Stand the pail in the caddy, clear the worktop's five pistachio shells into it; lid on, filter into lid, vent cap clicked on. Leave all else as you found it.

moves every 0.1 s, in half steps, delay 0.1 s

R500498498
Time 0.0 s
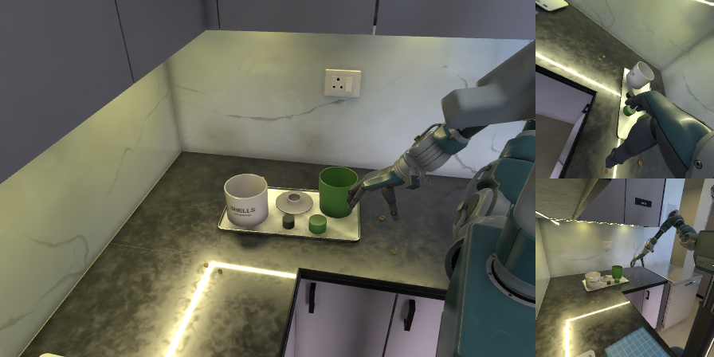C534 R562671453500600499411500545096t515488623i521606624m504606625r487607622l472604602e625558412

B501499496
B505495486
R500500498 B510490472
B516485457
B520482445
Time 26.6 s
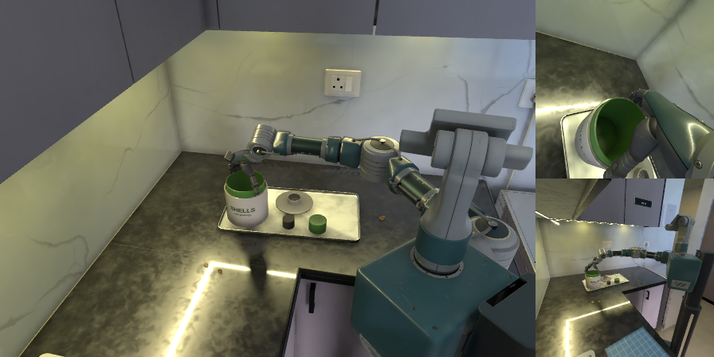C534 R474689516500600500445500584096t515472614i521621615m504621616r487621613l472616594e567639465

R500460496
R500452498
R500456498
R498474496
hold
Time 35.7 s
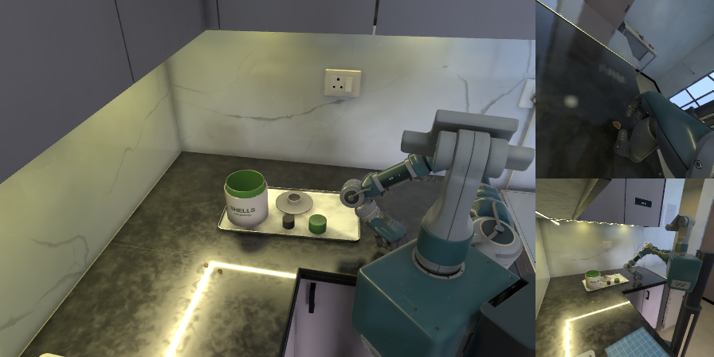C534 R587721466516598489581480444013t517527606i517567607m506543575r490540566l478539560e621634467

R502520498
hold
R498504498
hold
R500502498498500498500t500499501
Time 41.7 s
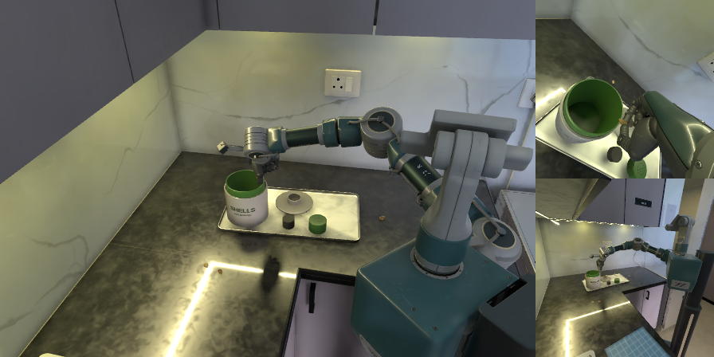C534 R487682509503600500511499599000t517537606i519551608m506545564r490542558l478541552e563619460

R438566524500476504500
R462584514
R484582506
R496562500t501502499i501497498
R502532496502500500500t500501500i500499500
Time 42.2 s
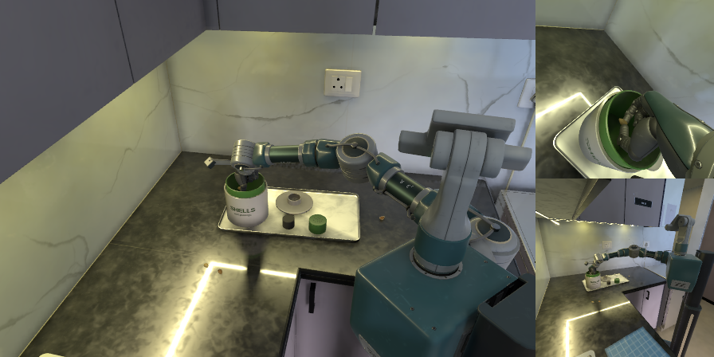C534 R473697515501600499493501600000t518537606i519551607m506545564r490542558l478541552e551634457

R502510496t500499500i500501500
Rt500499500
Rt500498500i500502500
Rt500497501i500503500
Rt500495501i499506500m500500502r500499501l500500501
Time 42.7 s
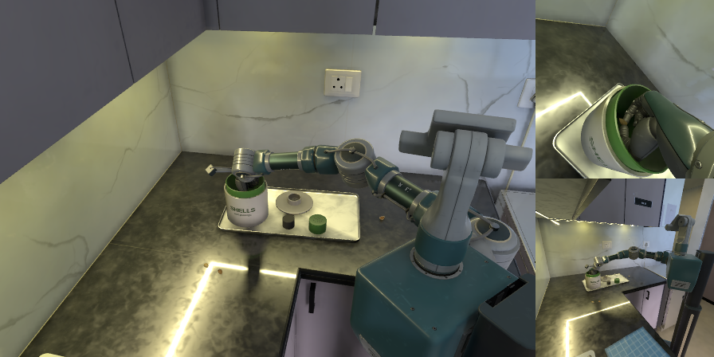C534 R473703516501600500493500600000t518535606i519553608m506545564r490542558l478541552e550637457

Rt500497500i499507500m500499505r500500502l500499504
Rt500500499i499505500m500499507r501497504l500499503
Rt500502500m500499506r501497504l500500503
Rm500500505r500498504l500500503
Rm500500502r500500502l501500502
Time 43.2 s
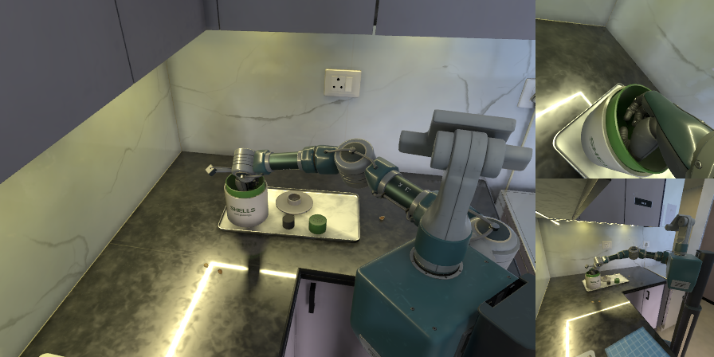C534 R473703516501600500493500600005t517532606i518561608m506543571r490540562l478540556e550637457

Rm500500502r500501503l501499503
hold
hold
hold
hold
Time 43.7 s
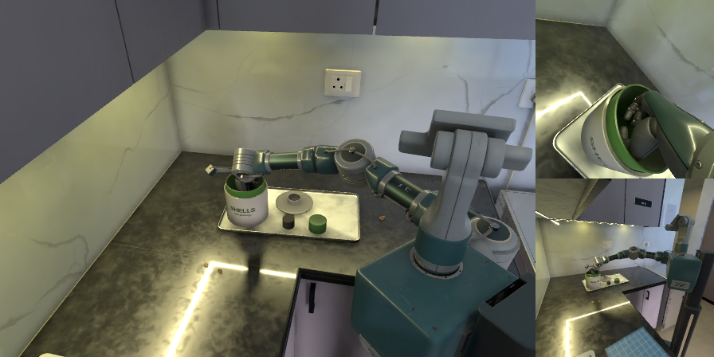C534 R473703516501600500493500600004t517533607i518561608m507543574r490540566l479539560e550637457

hold
R502498494
hold
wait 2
R500472498
R502442496t500497500i500503500
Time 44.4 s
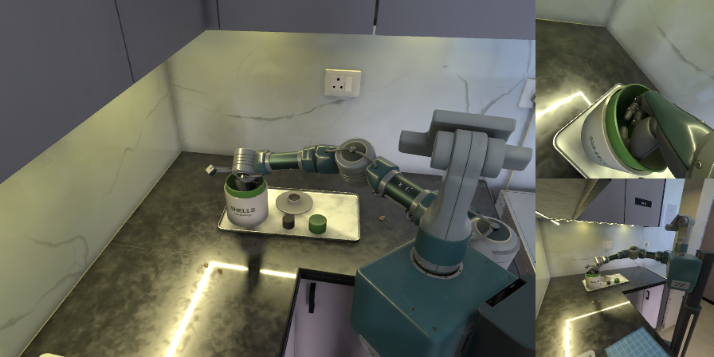C534 R473703515501600500493500600004t517533607i518561608m507543574r490540566l479539560e551636457

R514414496t500494500i499506500
R534408494500498500500
R564424492502494502500
R590452490502492502500
R608478490504492502500
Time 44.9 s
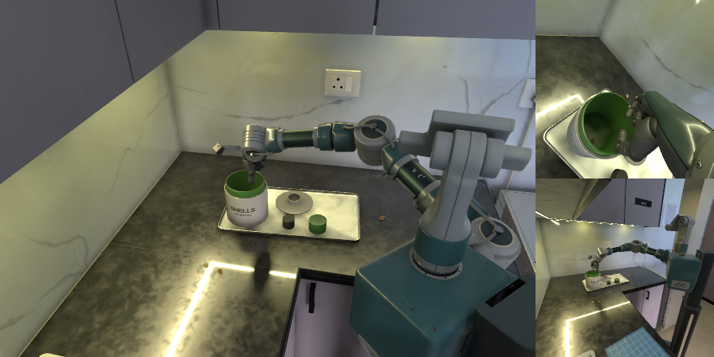C534 R480684515500600501491499600012t517528607i517566608m507543574r490540566l479539560e561623461

R610494488504490500500
R610504486504488500500
R610506486504488500500
R610510488504488502500
R610514488504486502500
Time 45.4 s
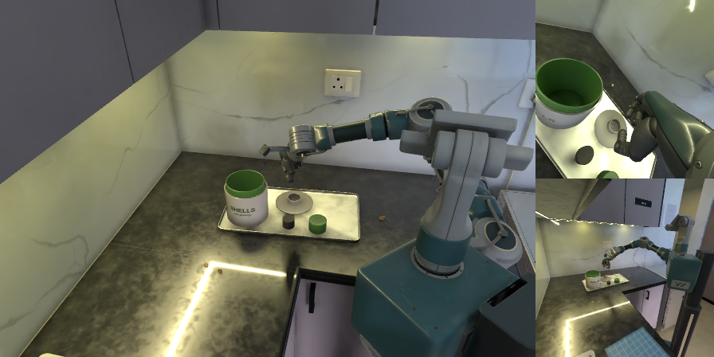C534 R512682512499600506481494598013t518527607i517567608m507543574r490540566l479539560e594615467

R608522488504486502500
R606530488504486500500
R604536488506486500500
R602540488506486502500e616550468
R600544488506486502500e612554460
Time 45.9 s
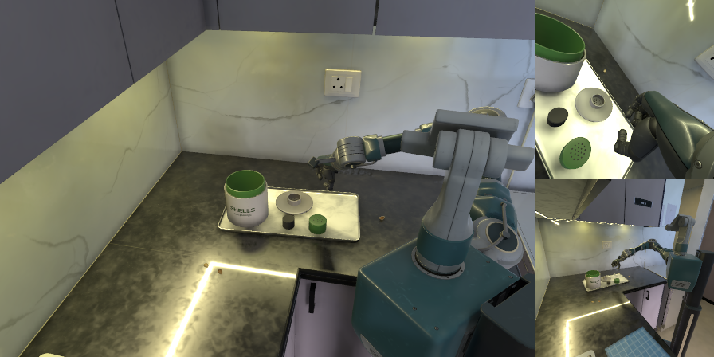C534 R538689510496599510470490595013t518527607i517567608m507543574r490540566l479539560e626621463

R600546490504488502500e604556452
R598550488504488502500e598562444
R598550488506488502500
R598550488506488500500
R598550490504490500500
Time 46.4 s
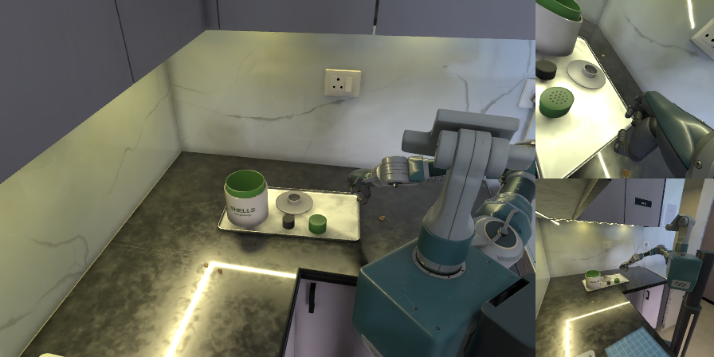C534 R564701508493599514459484590013t518527607i517567608m507543574r490540566l479539560e653636450

R594552490504490502500
R588554492504492502500
R564554492
R538548494500498500500
R516528496
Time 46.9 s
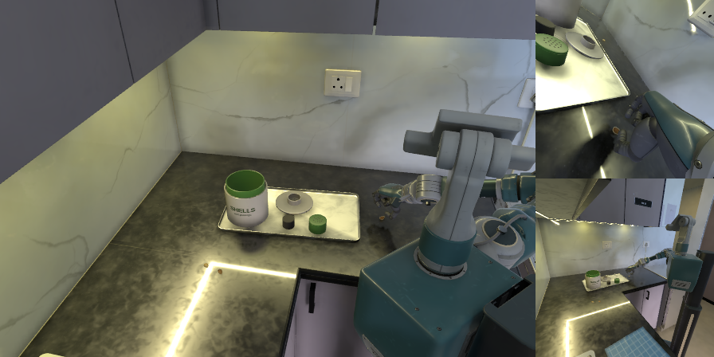C534 R588716506490598516453481586013t518527607i517567608m507543574r490540566l479539560e668644433

hold
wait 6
R498498498
R498498500
hold
hold
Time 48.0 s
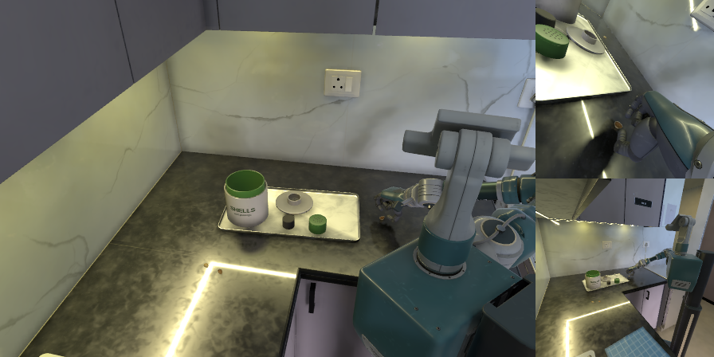C534 R589719506490598516452481586013t518527607i517567608m507543574r490540566l479539560e668644433

R498500498
hold
R498500498
R496506500502492500500
R492512502502484500500
R492516502500480498500
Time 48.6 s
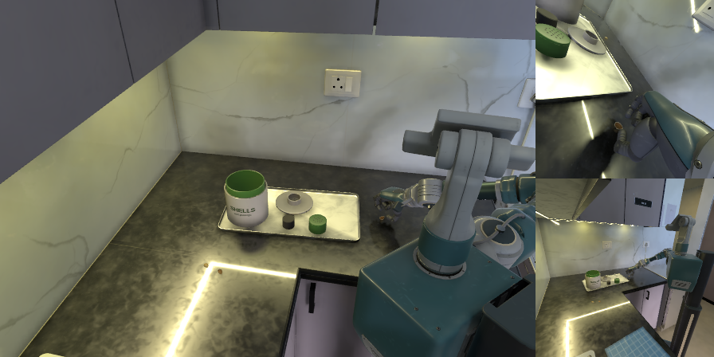C534 R589720507490598516449481584013t518527607i517567608m507543574r490540566l479539560e668644433

R492518502500480498500
R496518500502486500500
R498516498
R500510496500498500500
R500506496
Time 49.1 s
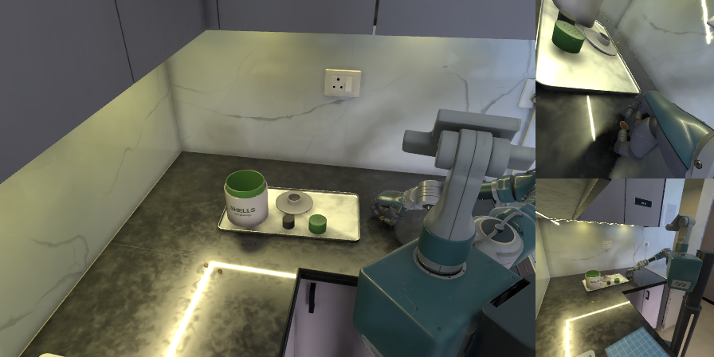C534 R588724507489598516439481577012t517528606i517567608m507543574r490540566l479539560e666643436

hold
hold
hold
R502506496500500502500t501502501i501497500
Rt501504501i501495500
Ri501495500
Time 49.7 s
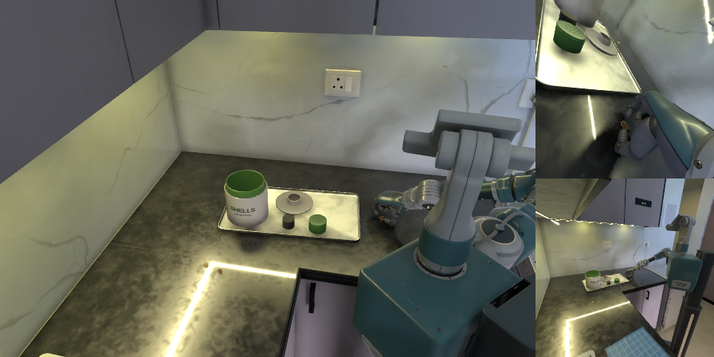C534 R587724507489598515439481577012t517528606i517567608m507543574r490540566l479539560e666643436

Ri500495500
Ri500495500
Rt500503500i500495500
Rt501503500i501495500
Rt501504501i501495500
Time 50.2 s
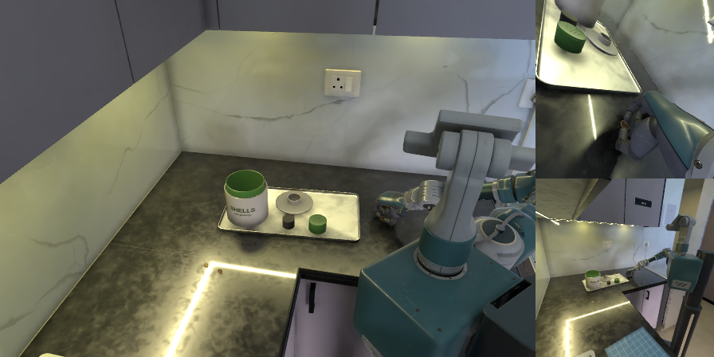C534 R588724507488598515439481577005t517531606i518559608m507543574r490540566l479539560e666644436

Rt501501500i501498499
Rt501504499i501496498m500500497r500501498l500500498
Rt501504499r500500497
Rm500500497l501500497
Ri500497499m500500497r500500497
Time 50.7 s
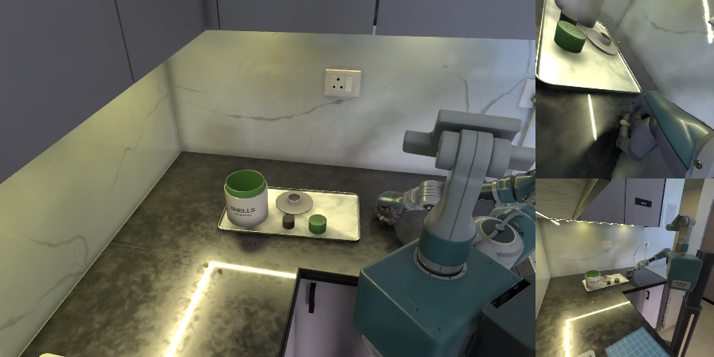C534 R588724507488598515439481577000t517535605i520553607m507543572r490540564l479539558e666644436

Rm500500497r500500497l501501498
Rt500503500m500500497l500500498
R498498498t500503499i500497498m500500497r500500497l500500498
R488484498m500500497l500500498
R474464500r499501498l500501498
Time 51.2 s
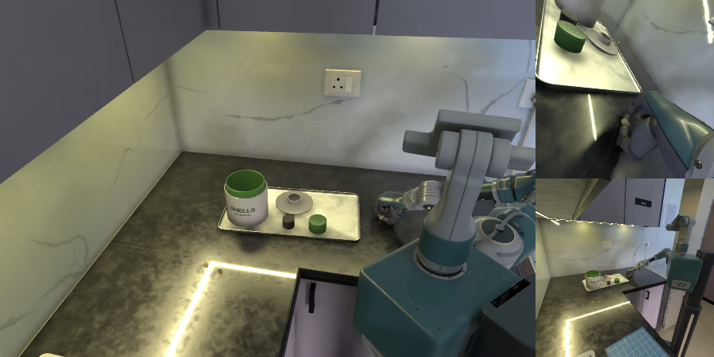C534 R588725507488598515439481577000t517536605i519552607m507543568r491540561l479540555e666644436

R448446502500502498500m500501498
R424438502498502498500
R408436504496502498500i501496498r500502499l500501499
R404438504496502498500e452486554
R402438504496502496500
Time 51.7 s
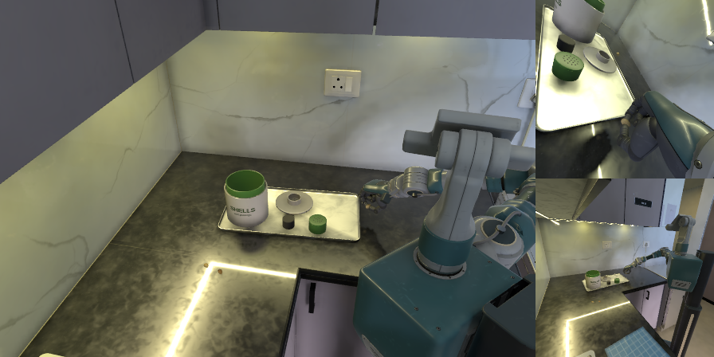C534 R573712508489599513440483578000t517537605i519552607m507544565r490541558l478541553e661641443

R404438504496502496500
R404436504496502496500
R402438504496502498500
R400440504496502498500
R398444506496502496500
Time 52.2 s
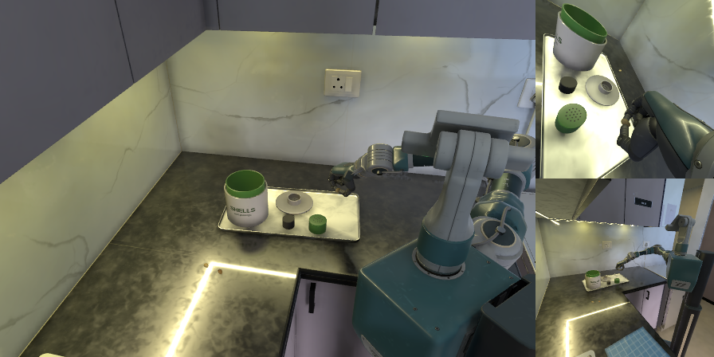C534 R548696510492599509441488580000t517536605i520552607m507544565r490542557l478541552e643635457

R396450506496502496500
R394458506496504496500e396468534
R392466504e390472528
R388472504498502498500e390476520
R388482506496502498500
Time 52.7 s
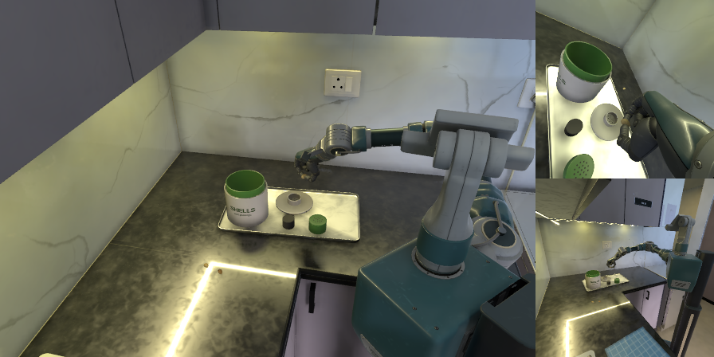C534 R520684512496600505443493582000t517536605i520552607m507544565r490542557l478541552e617626467

R388488506496502498500
R388496506496502496500
R388500506
R390514504498502498500
R400534504
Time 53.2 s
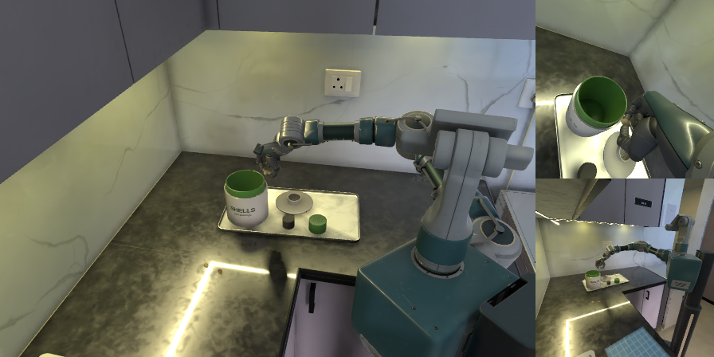C534 R491682514499600501444499583000t517536605i520552607m507544565r490542557l478541552e585625469

R426564504500502500500
R456584502
R484582500
R498562500t500502500i500497499
R502532498t500501500i500499500
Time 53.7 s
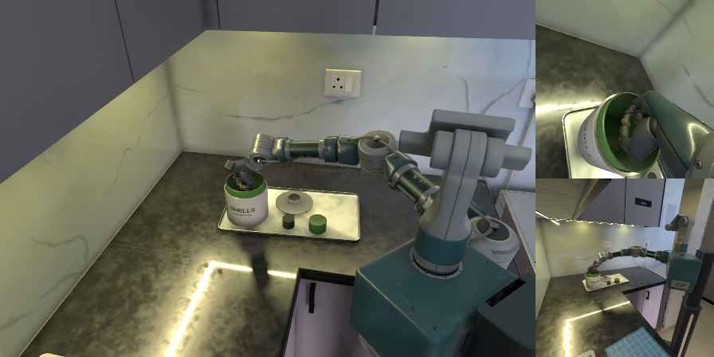C534 R473698515500600500445500583000t517536605i520552607m507544565r490542557l478541552e565636465

Rt500499500i500501500
Rt500498500
Rt500498500i500502499
Rt500497501i500503500
Rt500497500i499505500m500500501
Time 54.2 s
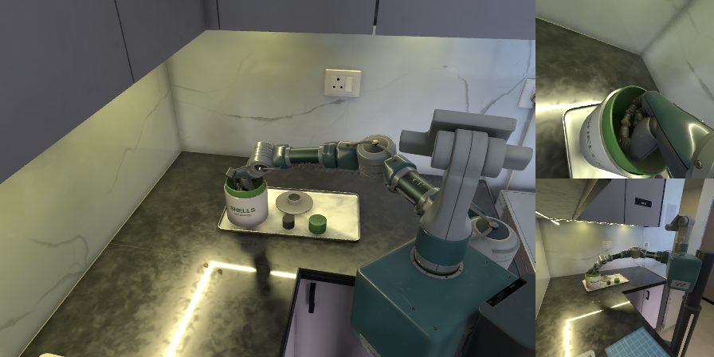C534 R474702516499600500445499583000t517535606i519553608m507544565r490542557l478541552e565638465

Rt500498500i499506500m500499505r500500503l500499503
R500500496t500501500m500499507r500500504
Rr500499504l500499503
Rm500500505r500500503l500500503
Rm500500502l500500502
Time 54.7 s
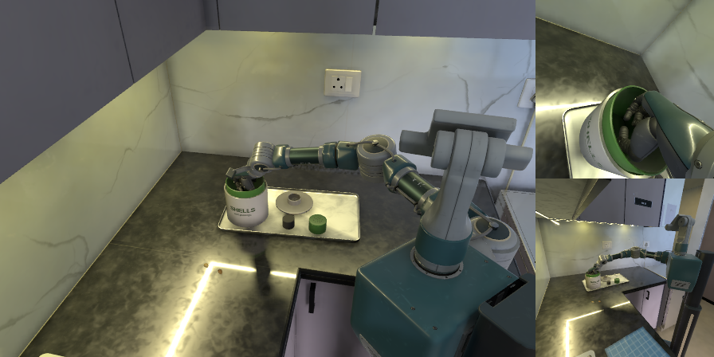C534 R474702516499600500445499583003t517534606i518560607m507543571r490542561l478540555e565638465

Rm499500502r500500502
Rr500500502l500500502
hold
Rr500499501l501500501
Rr500499501l501499501
hold
Rr500499501
R502498496
hold
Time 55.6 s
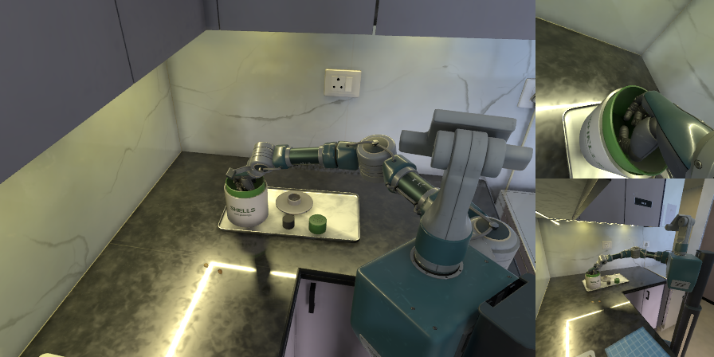C534 R474702516499600500445499583003t517534606i518560607m506543574r490541565l479539559e565638465

R500498496
hold
R498486496
R500466496
R500440496
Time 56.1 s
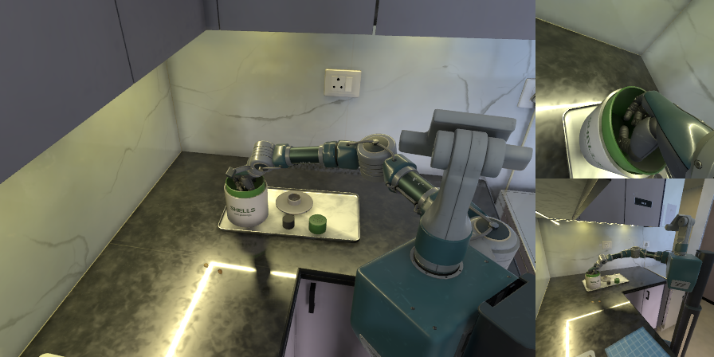C534 R474700515499600500445499583003t517534606i518560607m506543574r490540566l479539559e565638465

R502424496
R500422496
R500436496
R498460496
R498480498
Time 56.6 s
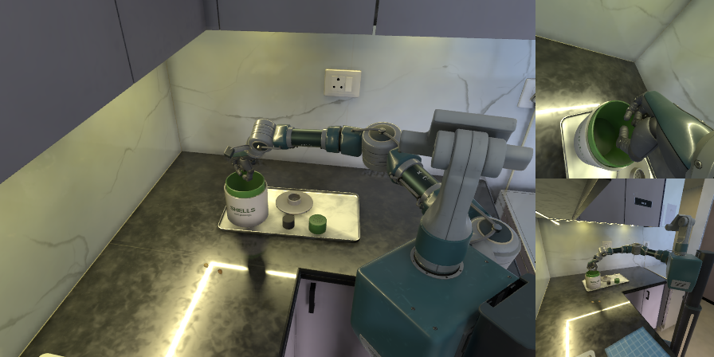C534 R474683515499600500445499583003t517534606i518560607m506543574r490540566l479539559e566630465

hold
hold
hold
B500500503
R500500496 B501499511
B504497522
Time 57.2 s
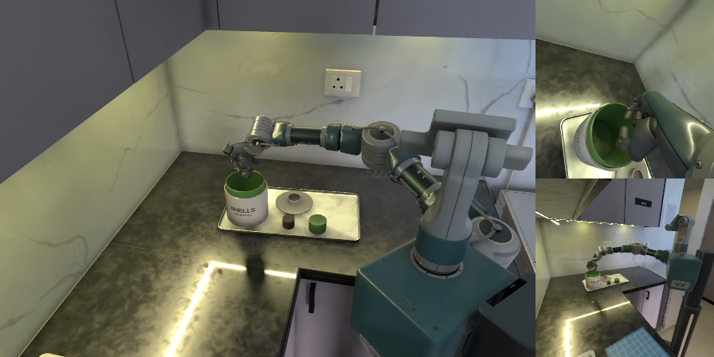C534 R473682515499600500444499583003t517534606i518560607m506543574r490540566l479539559e566629464

B506496534
B508495545
B509494556
B511492564
B512492570
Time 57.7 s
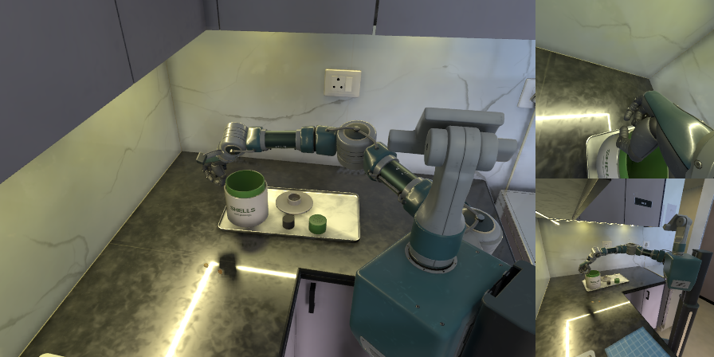C534 R449682503499600500432500574003t517534606i518560607m506543574r490540566l479539559e551629467

B513492575
B514491579
B514491581
R502498496 B514491580
B514492578
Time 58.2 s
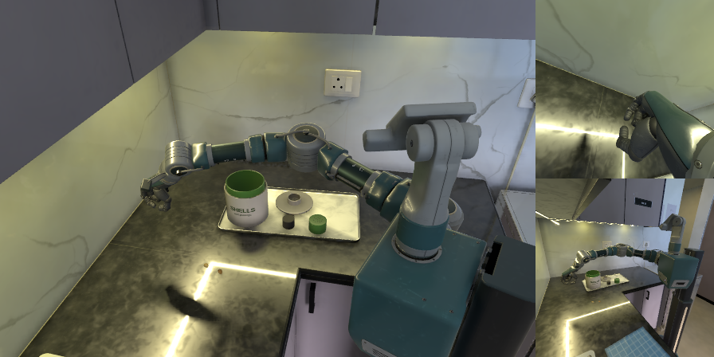C534 R411682472499600500414500552003t517534606i518560607m506543574r490540566l479539559e520629465

B513492574
B512492569
B510493562
B509494553
B507495543
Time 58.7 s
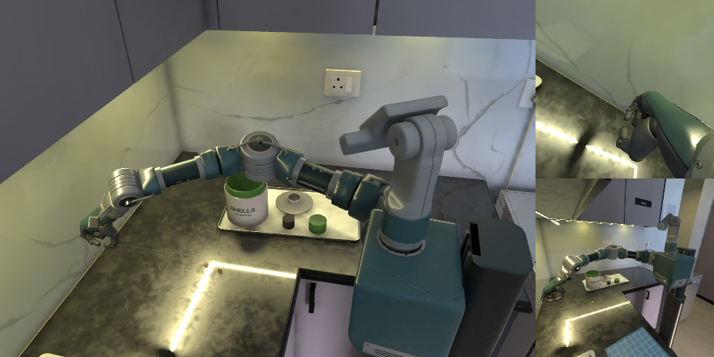C534 R386682435500600500404500528003t517534606i518560607m506543574r490540566l479539559e492629457

B506496532
B503497521
B501499509
hold
hold
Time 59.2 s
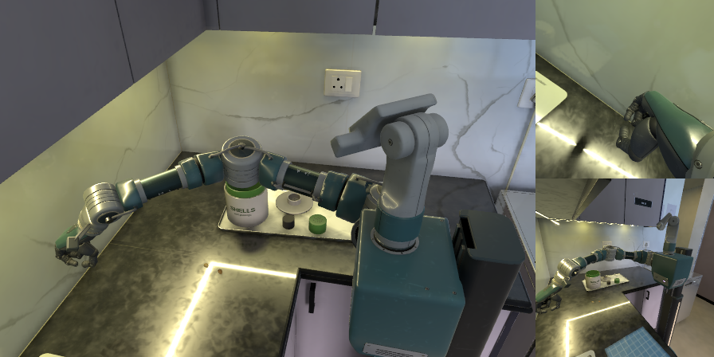C534 R380682422499600500402500520003t517534606i518560607m506543574r490540566l479539559e481629451

hold
hold
hold
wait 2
R504500496498500500500
R504504490492502500500
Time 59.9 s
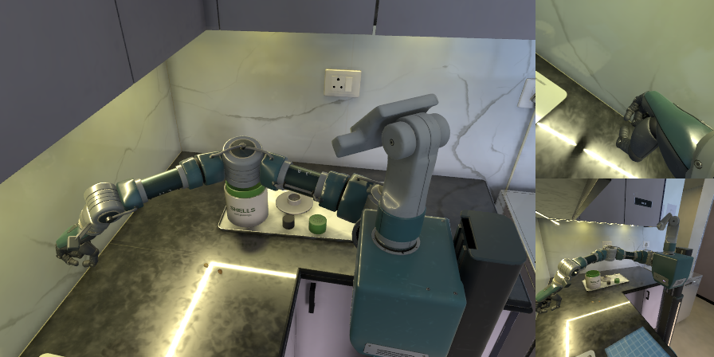C534 R380682422499600500402499520003t517534606i518560607m506543574r490540566l479539559e482629451

R506510480484502498500
R510514470476504498500
R514516462466506498500e504516514
R516514454456510496500e508520518
R518512448448512494500e508528520
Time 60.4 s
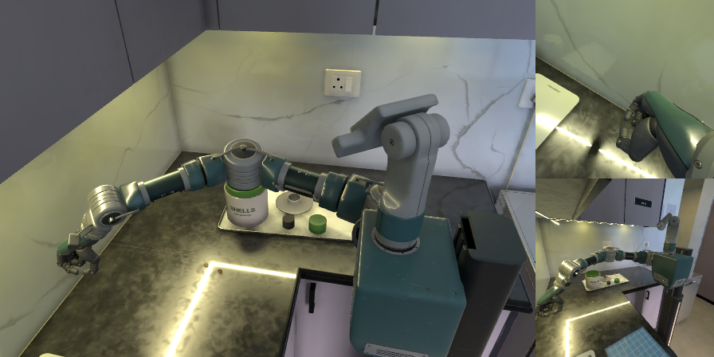C534 R382685415500598482403504523003t517534606i518560607m506543574r490540566l479539559e482631453

R520508442438516492500e512534526
R522498442430520490500e512540530
R522486444424524486500
R522472448418526484500e520544534
R520460458410530480500e526542538
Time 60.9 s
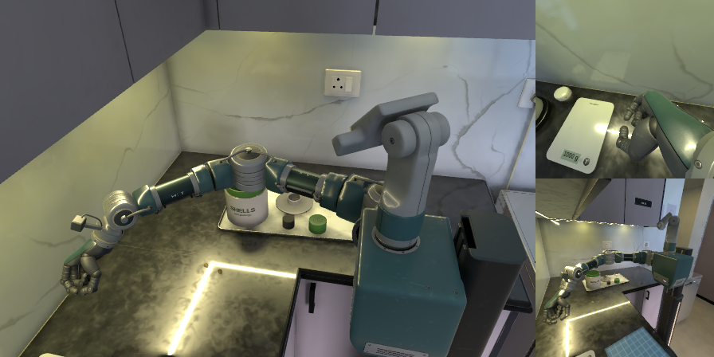C534 R386684399500573431408528529003t517534606i518560607m506543574r490540566l479539559e486640461

R516446474404534476500e530544540
R510436494402538472500e534550540
R506428518398540466500e538552540
R504430542394540462500e542554540
R502432568392542458500e548550542
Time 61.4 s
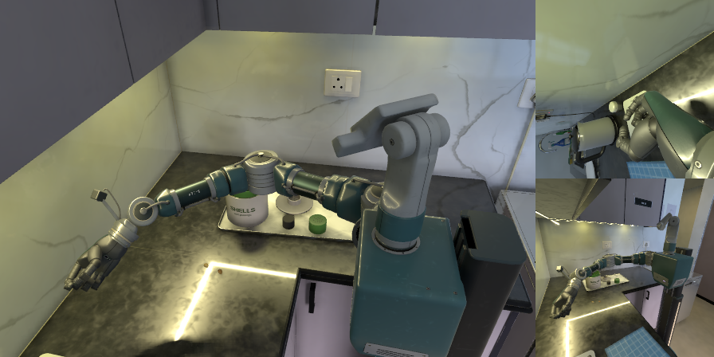C534 R389669393482506402425564517003t517534606i518560607m506543574r490540566l479539559e494650471

R502442590390542456500e550550540
R504456608390540452500e558548540
R508474622388538450500e560544538
R514492630388538448500e564542536
R522512630390536448500
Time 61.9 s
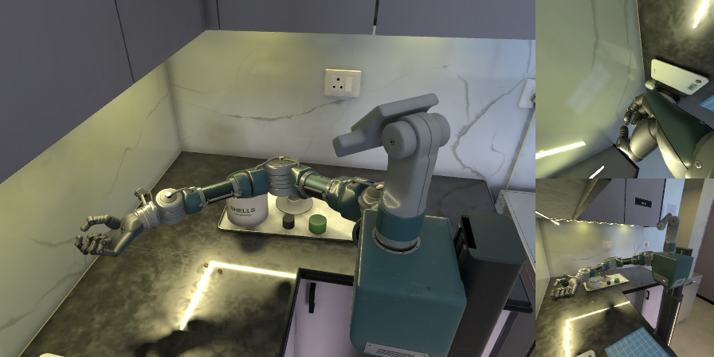C534 R387652422433439457456579456003t517534606i518560607m506543574r490540566l479539559e508661483

R532528626392534448500
R542544616396532448500
R552554600400532448500e568518528
R562562580402530448500e566516524
R570566560406526448500e566508522
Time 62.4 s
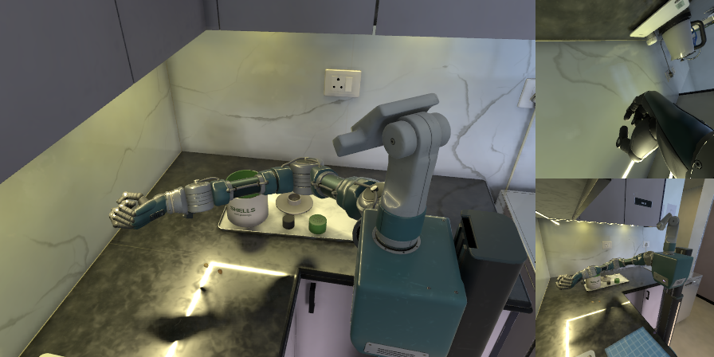C534 R394660455409469526463535414003t517534606i518560607m506543574r490540566l479539559e526668491

R576564544412524450500e566500522
R582560526418524450500e562496520
R586556510424522450500e560492518
R588548496430520452500e554488514
R586540484438518454500e548486512
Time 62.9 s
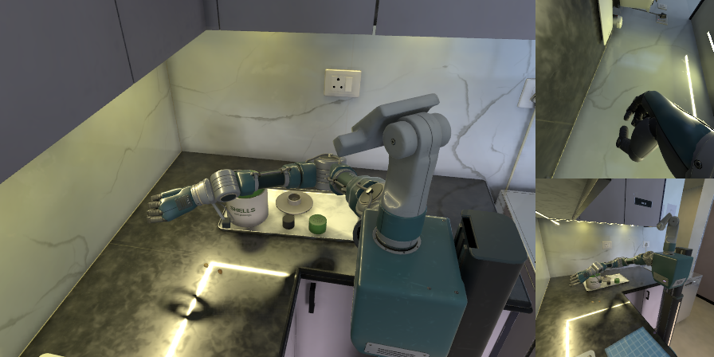C534 R416681469423549541444480420003t517534606i518560607m506543574r490540566l479539559e543668497

R586534476444516456500e548484512
R582526472450514458500e542482510
R578518470456512460500e538482508
R572512468462510464500e532482506
R566510468468508466500e528484506
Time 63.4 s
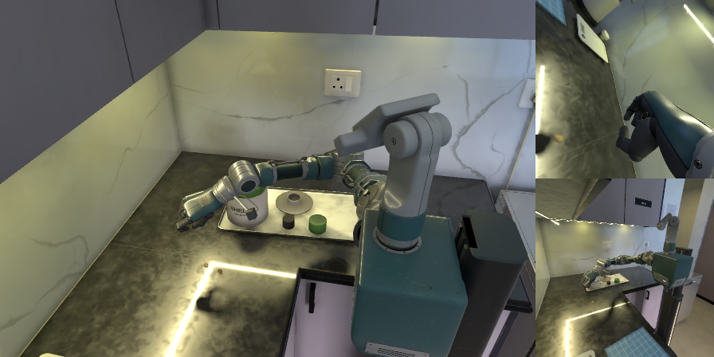C534 R439691462455588514424471442003t517534606i518560607m506543574r490540566l479539559e555664499

R558506470474506470500e522488504
R550502474478504476500
R540502478484504480500
R530500484488504486500
R518500488494502490500
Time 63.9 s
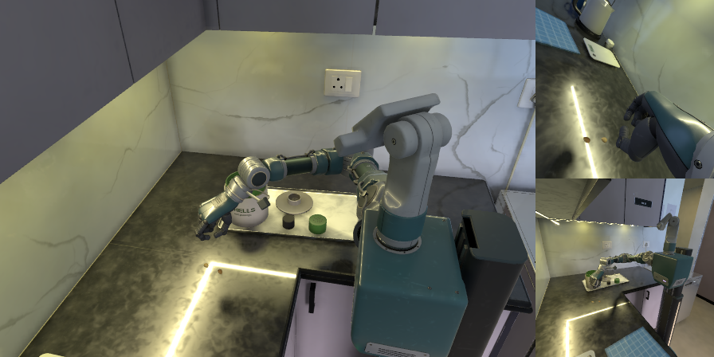C534 R455693455479598494414479453003t517534606i518560607m506543574r490540566l479539559e560660500

R508500494
hold
R502498498500500500500
R502498498
hold
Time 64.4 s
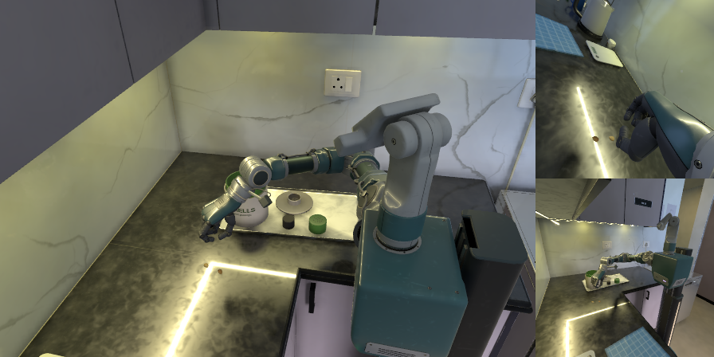C534 R457694454483598491413481454003t517534606i518560607m506543574r490540566l479539559e561659500

R500504496e502508500
R500516496e502520500
R502534498e502534500
R502546498e504544500
R502554498e504548500
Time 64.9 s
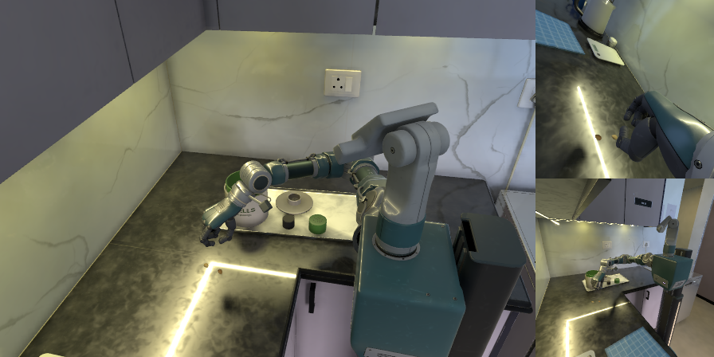C534 R457699453483598491413481454003t517534606i518560607m506543574r490540566l479539559e561663500

R500552498e502546500
R500548498e502546500
R500542496e502544500
R502538496e502540500
R502528498e502536500
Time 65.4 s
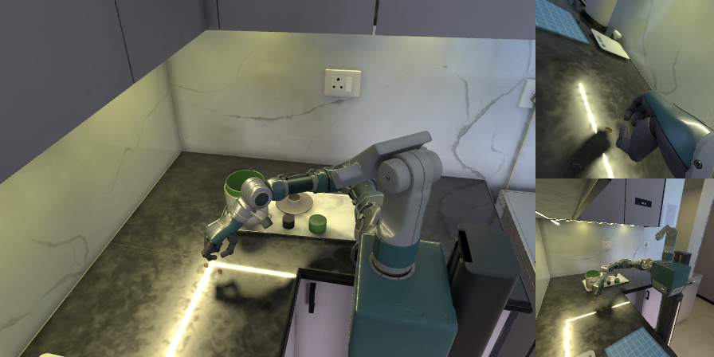C534 R457712453483598491413481454003t517534606i518560607m506543574r490540566l479539559e561676500

R502512498e502522502
hold
hold
hold
hold
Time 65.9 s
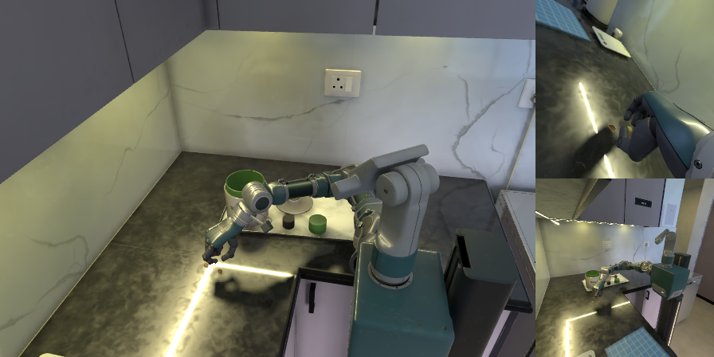C534 R457715453483598491413481454003t517534606i518560607m506543574r490540566l479539559e561681500

R500518498t500496500i499503500
R500530498498500500500t500493501i499506500
R500524498
R500508498500500500500t500497500
Rt500499500
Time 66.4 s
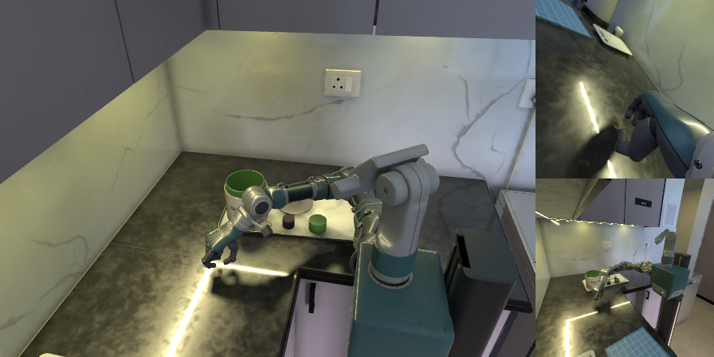C534 R457719454483598490413481455012t517528607i517566608m506543574r490540566l479539559e562682500

hold
hold
R502498498
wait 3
R498506494500502500500
R496514490500504500500
R496518490502504500500
R498518492502504500500
